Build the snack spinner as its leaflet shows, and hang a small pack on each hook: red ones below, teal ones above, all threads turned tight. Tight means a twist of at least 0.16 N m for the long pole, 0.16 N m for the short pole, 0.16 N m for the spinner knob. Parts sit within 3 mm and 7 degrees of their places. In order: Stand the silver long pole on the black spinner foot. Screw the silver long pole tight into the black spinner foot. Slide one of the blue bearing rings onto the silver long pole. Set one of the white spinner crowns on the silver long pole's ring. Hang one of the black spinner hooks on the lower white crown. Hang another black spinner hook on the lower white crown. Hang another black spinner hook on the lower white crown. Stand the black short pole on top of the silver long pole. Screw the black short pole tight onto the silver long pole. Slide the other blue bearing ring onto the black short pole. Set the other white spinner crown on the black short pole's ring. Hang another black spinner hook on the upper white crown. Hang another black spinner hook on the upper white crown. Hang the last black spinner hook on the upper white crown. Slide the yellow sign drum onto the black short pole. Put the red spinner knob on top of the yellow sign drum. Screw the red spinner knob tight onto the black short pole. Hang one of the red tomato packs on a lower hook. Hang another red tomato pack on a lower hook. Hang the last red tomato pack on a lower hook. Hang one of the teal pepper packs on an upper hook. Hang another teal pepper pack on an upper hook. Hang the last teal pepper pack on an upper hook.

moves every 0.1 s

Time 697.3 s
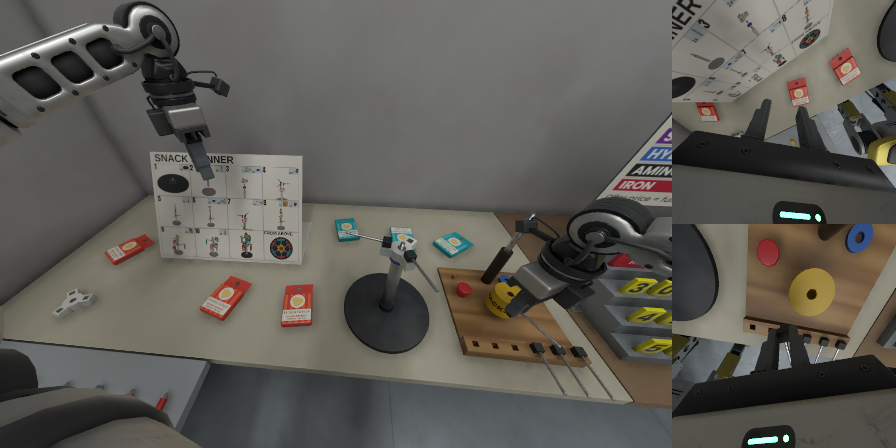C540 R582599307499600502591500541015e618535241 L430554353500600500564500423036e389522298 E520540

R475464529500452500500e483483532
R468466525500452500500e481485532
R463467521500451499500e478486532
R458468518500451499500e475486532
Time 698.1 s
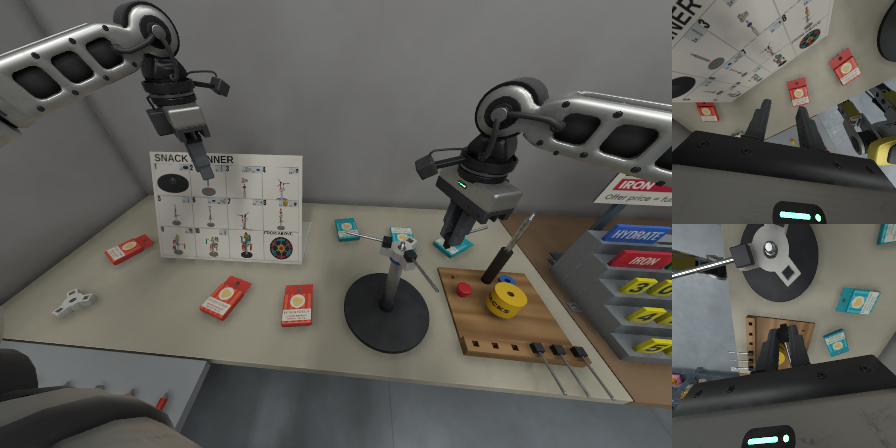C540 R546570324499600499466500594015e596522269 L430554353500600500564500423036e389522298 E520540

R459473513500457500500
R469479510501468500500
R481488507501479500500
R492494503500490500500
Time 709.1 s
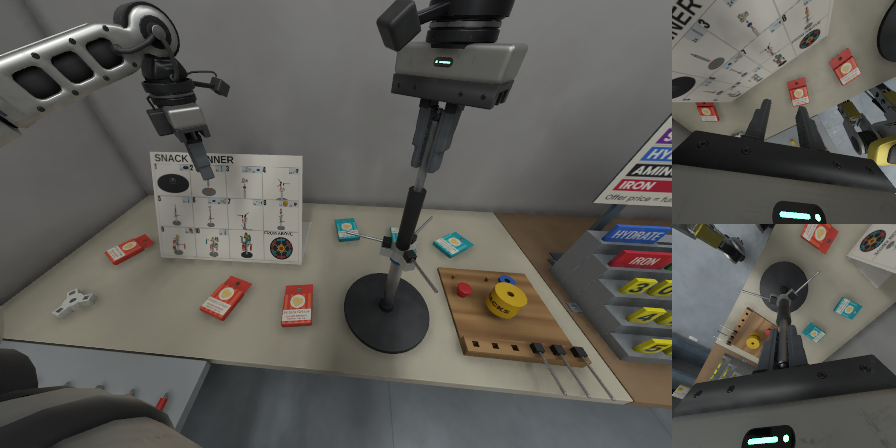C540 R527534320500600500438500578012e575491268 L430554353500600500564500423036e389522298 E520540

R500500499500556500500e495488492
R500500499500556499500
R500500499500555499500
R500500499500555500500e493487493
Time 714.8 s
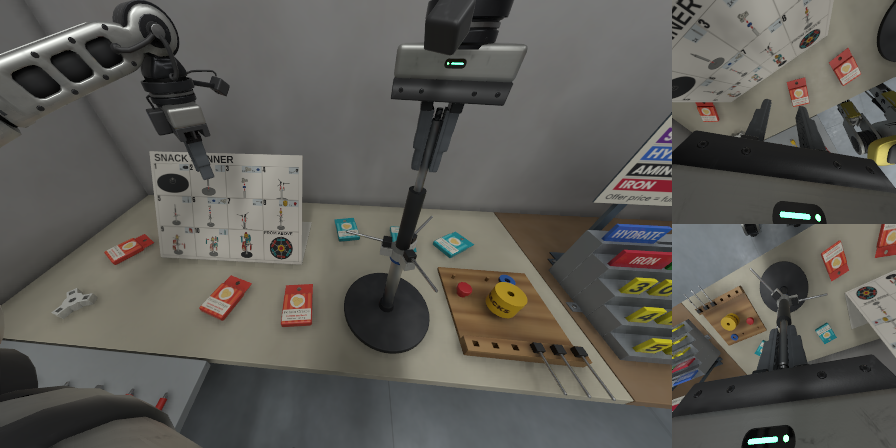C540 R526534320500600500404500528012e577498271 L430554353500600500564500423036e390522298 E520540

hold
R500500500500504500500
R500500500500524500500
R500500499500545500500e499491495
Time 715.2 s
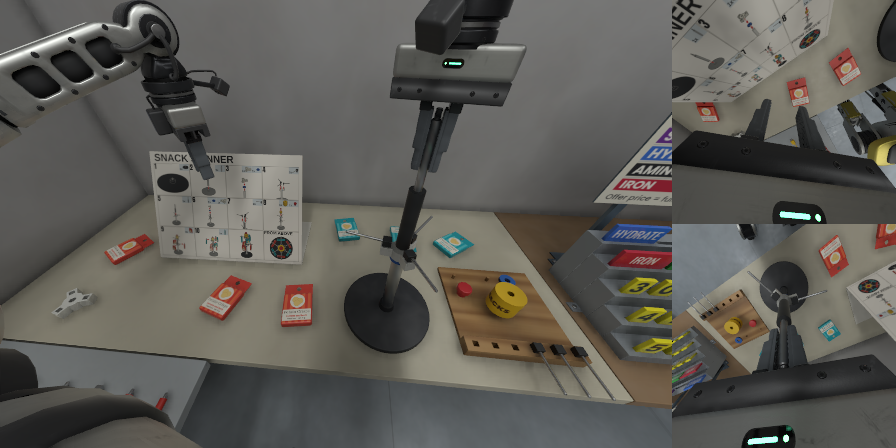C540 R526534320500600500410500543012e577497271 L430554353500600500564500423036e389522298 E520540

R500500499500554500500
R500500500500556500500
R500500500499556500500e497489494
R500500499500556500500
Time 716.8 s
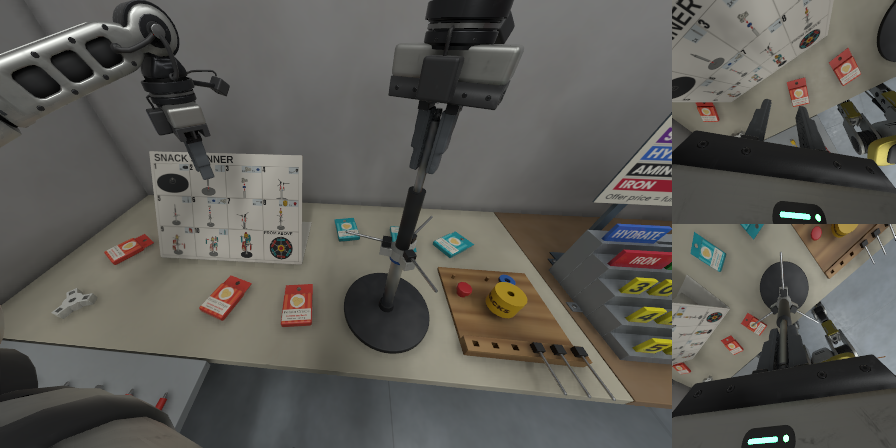C540 R526535319500600500574500433012e566478260 L430554353500600500564500423036e389521298 E520540

R500500501500556501500
R500500500500556501500e490492494
R500500500500556500500e494495496
R500500500500556500500e498498499
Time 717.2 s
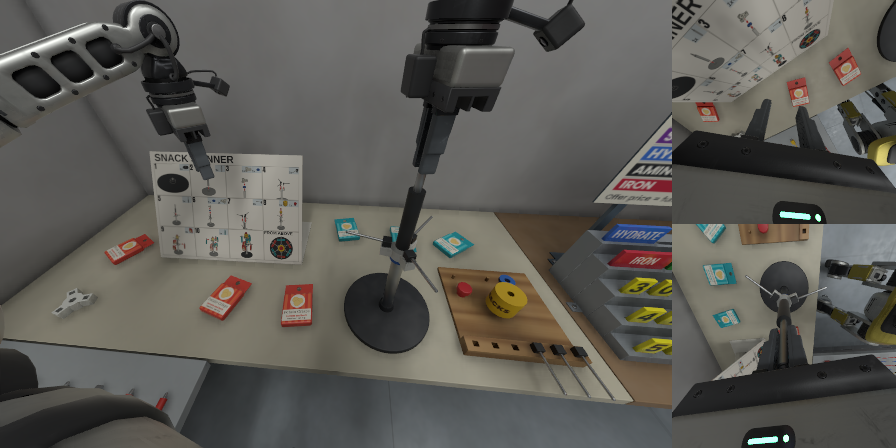C540 R526535320500600500497500400012e561474257 L430554353500600500564500423036e389522298 E520540

R500500500500556500500
R500500500500552500500
R500500500500532500500
R500500500500511500500
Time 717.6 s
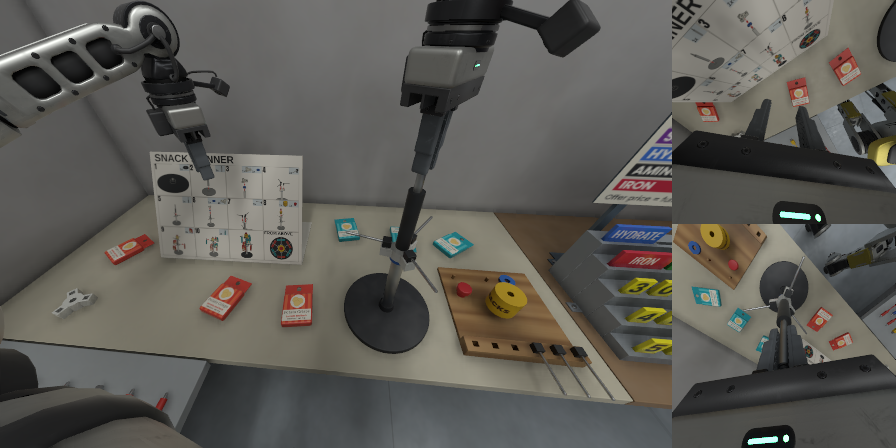C540 R526535320500600500433500426012e558473255 L430554353500600500564500423036e390522298 E520540

hold
hold
R500500500500500500512
hold
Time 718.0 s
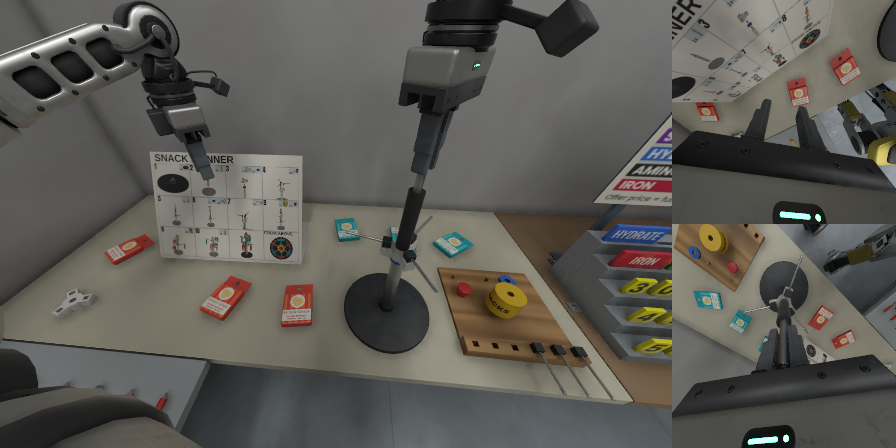C540 R526535320500600500432500427024e558472255 L430554353500600500564500423036e389522298 E520540

hold
hold
R500500500500496500500
R500500500500476500500
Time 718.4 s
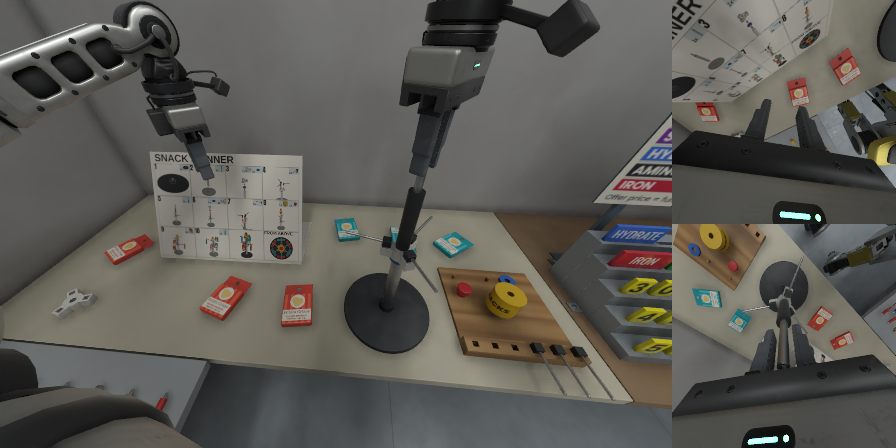C540 R526535320500600500437500422024e558473255 L430554353500600500564500423036e389522298 E520540

R500500500500455500500
R500500500500446500500
R500500501501444500500
R500500500500444500500
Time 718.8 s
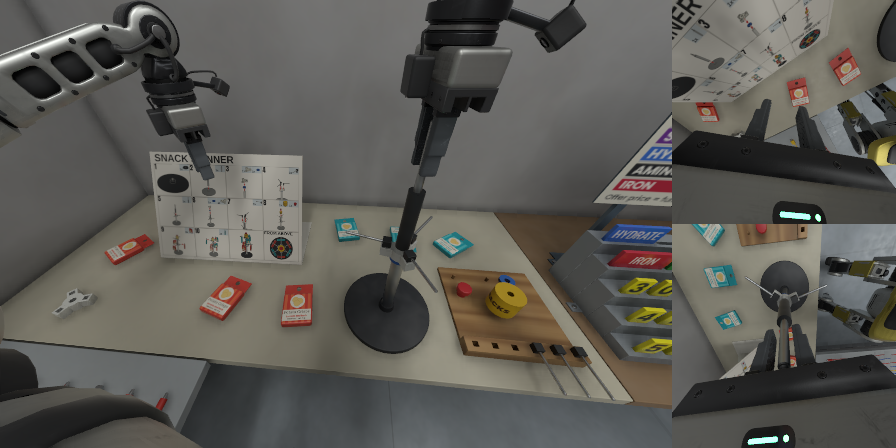C540 R526535320500600500515500401024e565477259 L430554353500600500564500423036e389522298 E520540

R500500500500445500500
R500500500500445500500e510510506
R500501500500444500500
R500500500501444500500
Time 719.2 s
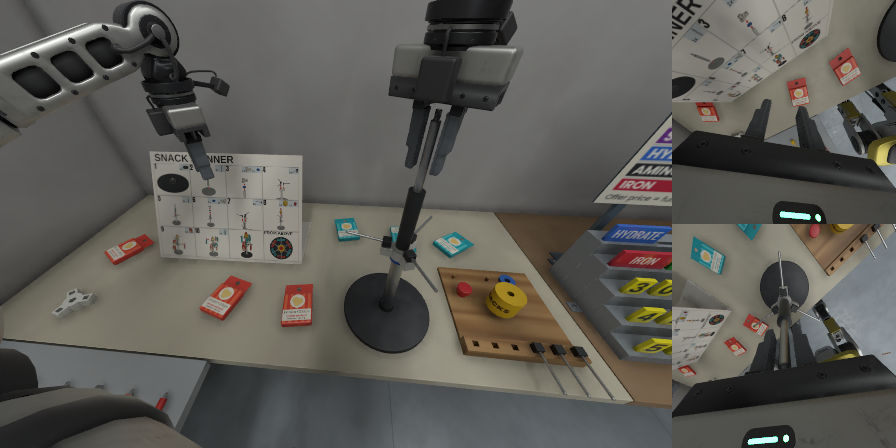C540 R526535320499600500584500446024e570482262 L430554353500600500564500423036e390522298 E520540

R501500500501445500500
R500500500500445500500
R500500500500444500500e505510506
R500501500500444499500
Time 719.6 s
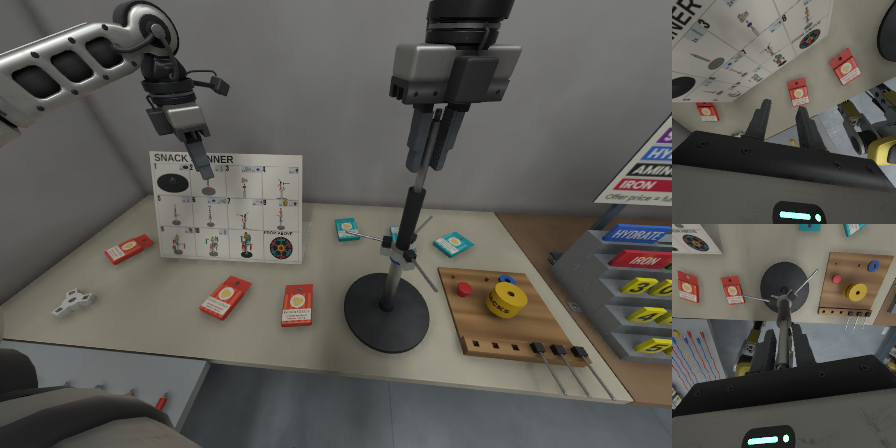C540 R526535320500600500596500529024e573487265 L430554353500600500564500423036e389521298 E520540

R500500500500445499500
R500500500500445500500
R500501500500444501500
R500501500500444500500e503508505
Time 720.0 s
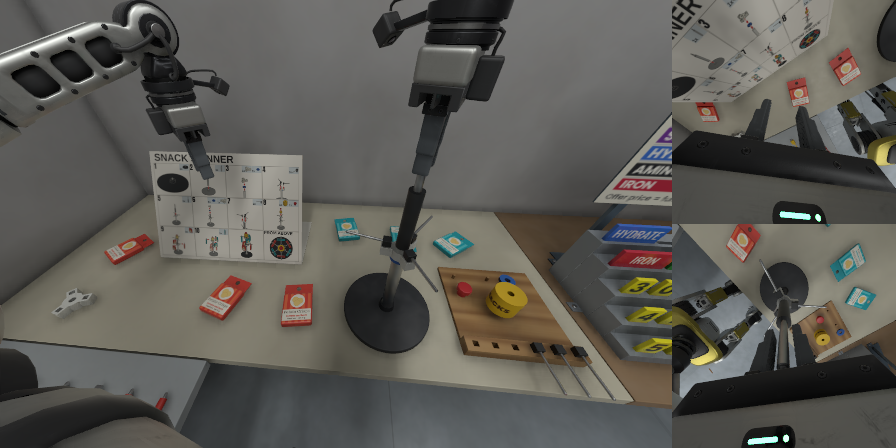C540 R526535320500600500541500591024e575492268 L430554353500600500564500423036e389522298 E520540

R500500500500445500500
R499500499500444500500
R500500500500444500500
R500500500500445500500
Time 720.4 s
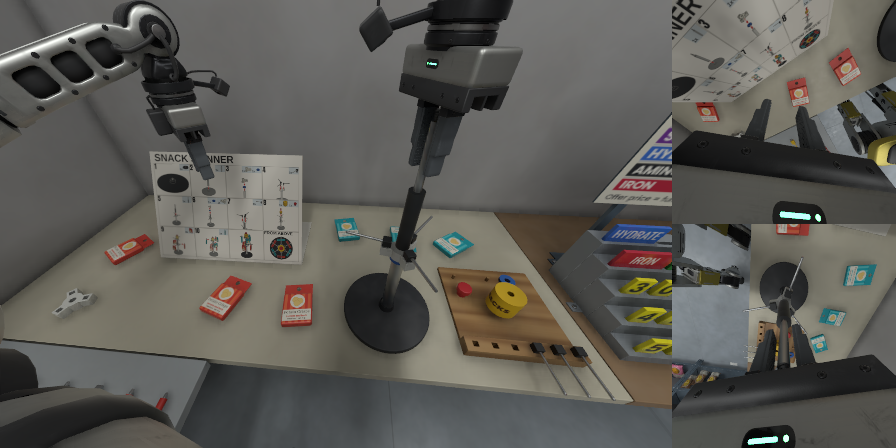C540 R526535320500600500458500591024e577496271 L430554353500600500564500423036e389522298 E520540

R500500500500445500500
R500500500500444500500e501506503
R500500500500448500500e500498499
R500500500500468500500
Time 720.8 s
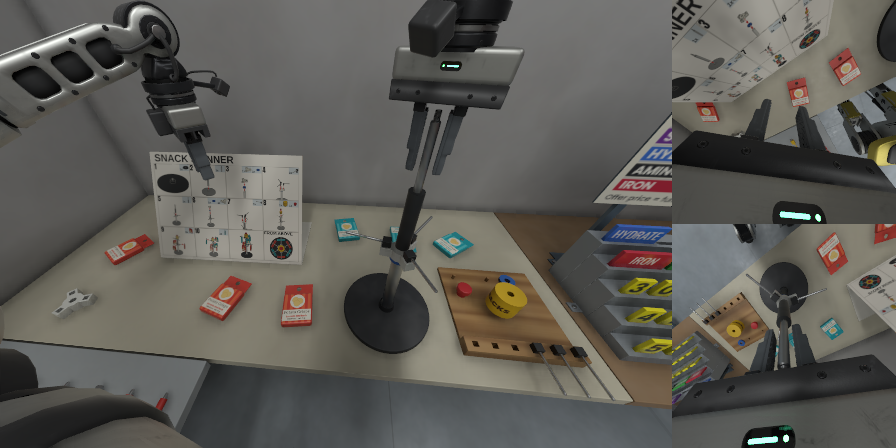C540 R526535320500600500406500535024e577499272 L430554353500600500564500423036e389522298 E520540

hold
R500500500500499500500
R500500500
R500500500500500500476
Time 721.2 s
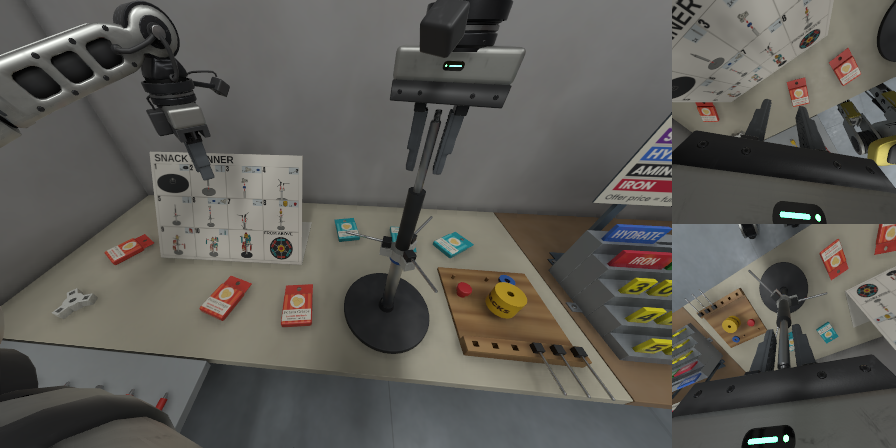C540 R526535320500600500405500531021e577499272 L430554353500600500564500423036e389522298 E520540

hold
hold
hold
R500500500500504500500
R500500500500524500500e499493496
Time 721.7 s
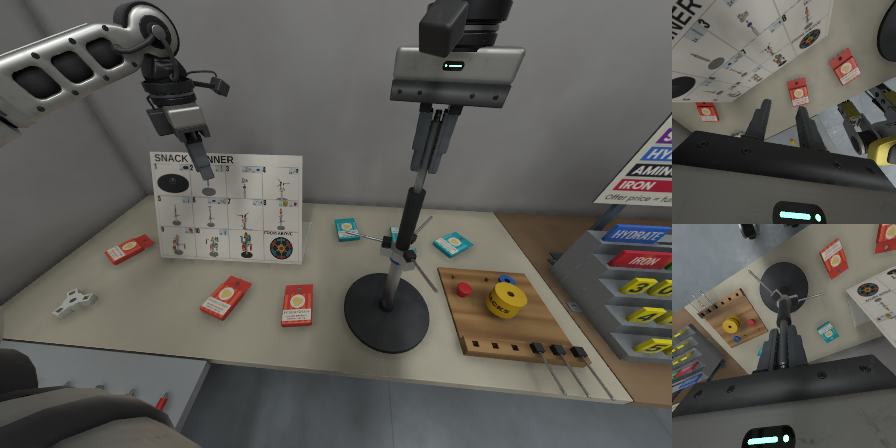C540 R526535320500600500406500534012e577498272 L430554353500600500564500423036e389522298 E520540

R500500500501545500500
R500500500501554500500
R500500501500556500500
R500500500500556500500e498489493
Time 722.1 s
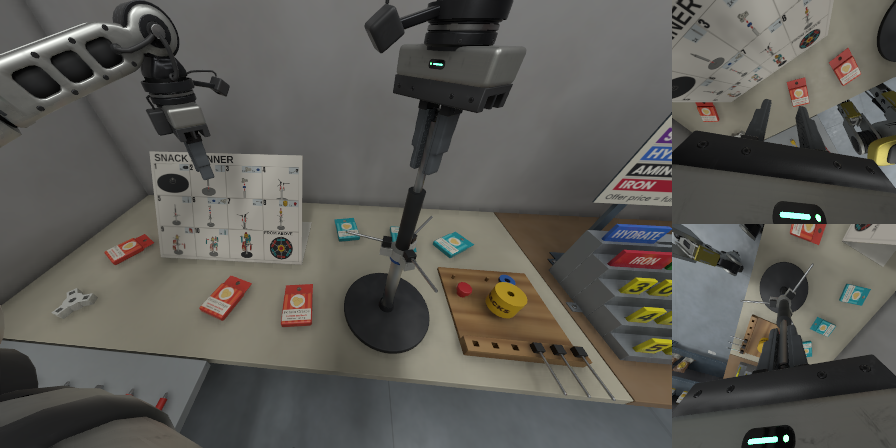C540 R526535320500600500456500590012e576494270 L430554353500600500564500423036e389522298 E520540

R500500500501556500500
R500500500501556500500
R500500500500556500500
R500500500501556500500e496487492
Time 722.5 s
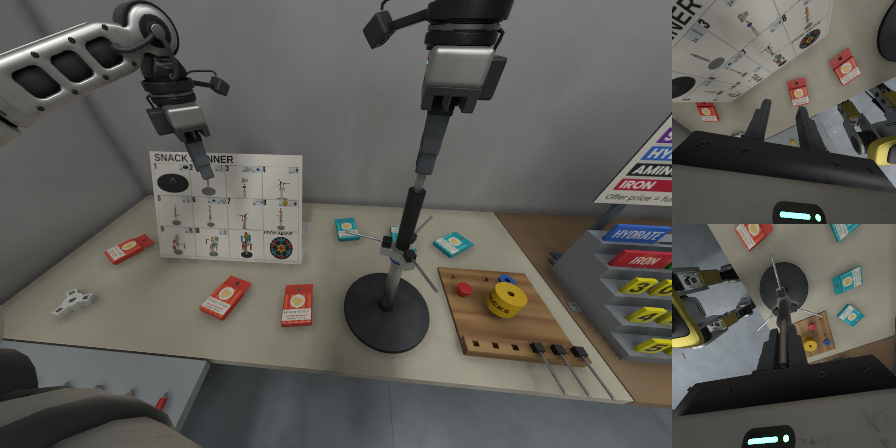C540 R526535320500600500539500592012e575490267 L430554353500600500564500423036e389522298 E520540

R500500500501556500500
R500500500501556500500
R500500500501556500500e492487492
R500500500500556500500
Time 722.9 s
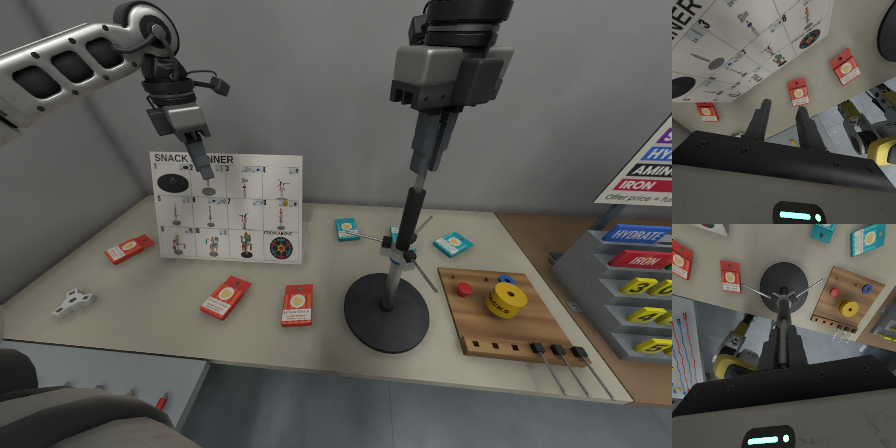C540 R526535319500600500595500530012e572484264 L430554353500600500564500423036e389522298 E520540

R500500500500556500500
R500500500501556500500
R500500500500556500500e488487491
R500500500500556500500
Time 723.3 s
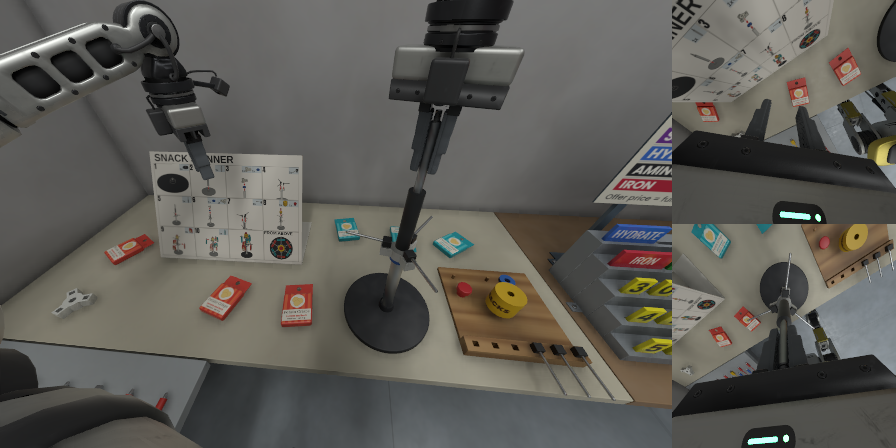C540 R526535320500600500585500447012e568479260 L430554353500600500564500423036e389522298 E520540

R499500500500556500500
R499500500500556500500
R500500500500556500500
R500500500500556500500e491494495
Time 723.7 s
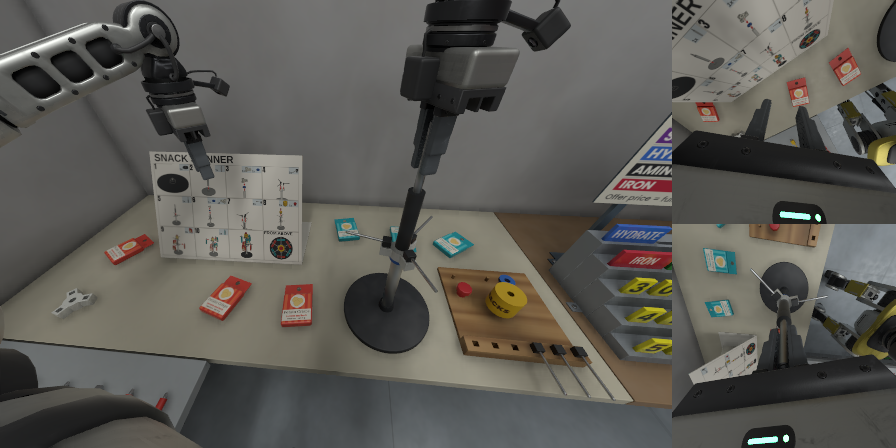C540 R526535320500600500515500401012e562475257 L430554353500600500564500423036e389522298 E520540

R500500500500556500500
R500500500500556500500
R499500500500552500500
R499500500500532500500
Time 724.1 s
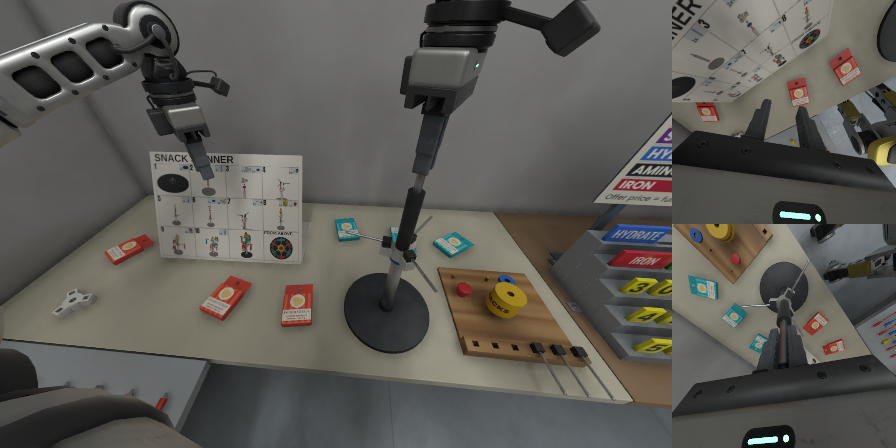C540 R526535320500600500436500423012e556472255 L430554353500600500564500423036e389522298 E520540

hold
hold
R500500500500500500500
hold
R500500500500500500511
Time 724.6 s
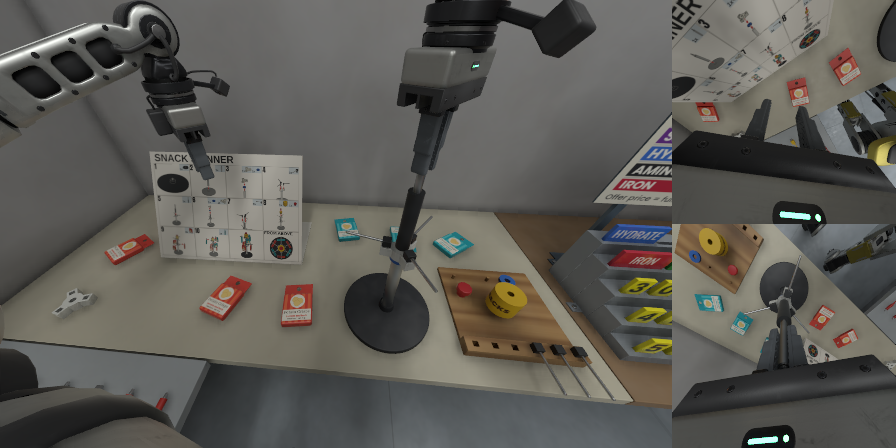C540 R526535320500600500429500429012e555472254 L430554353500600500564500423036e389522298 E520540

hold
hold
hold
R500500500500496500500
R500500500500476500500
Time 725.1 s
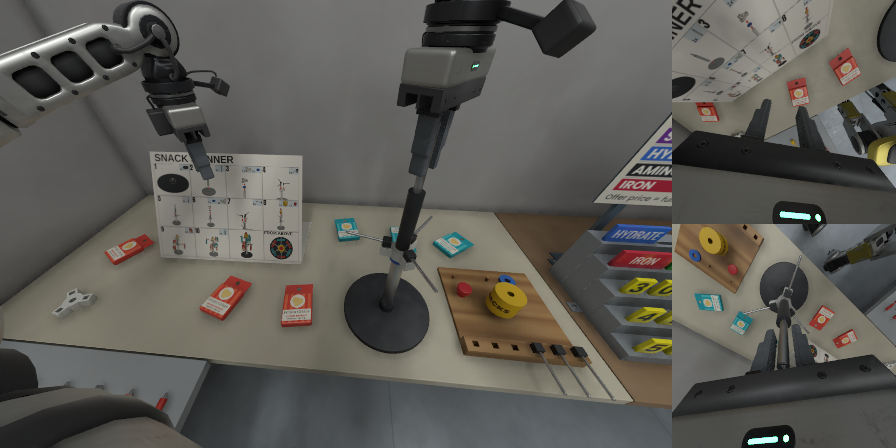C540 R526535320500600500431500427023e556472255 L430554353500600500564500423036e389522298 E520540

R500500500501455500500
R501500500501446500500
R501500500500445500500
R500500501500445500500
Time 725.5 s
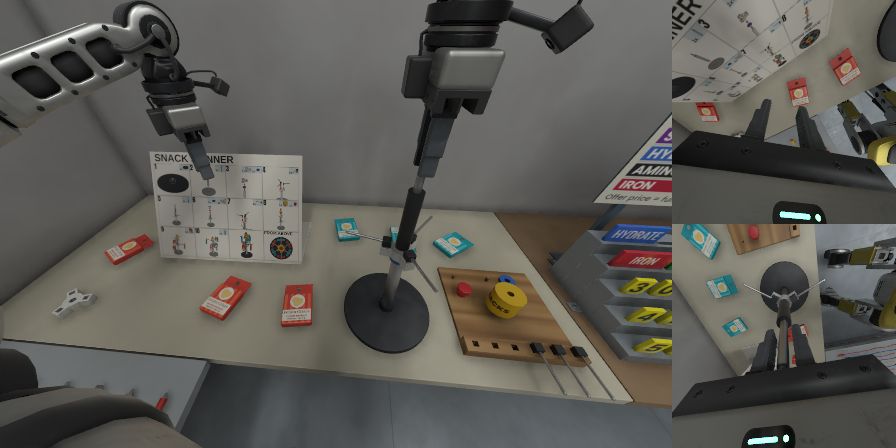C540 R526535320500600501500501400023e563475258 L430554353500600500564500423036e389522298 E520540

R500500501500445500500e511509507
R500500500500445500500
R500500499500445500500
R500501500501444500500
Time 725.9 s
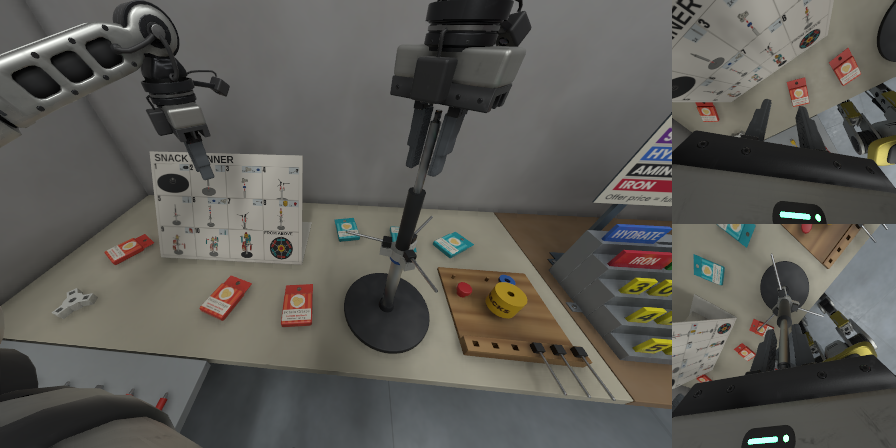C540 R526535320499600500575501434023e569480261 L430554353500600500564500423036e389522298 E520540

R500501500501444499500
R500500500500445499500
R499500500500445500500e506510507
R500500500500445500500
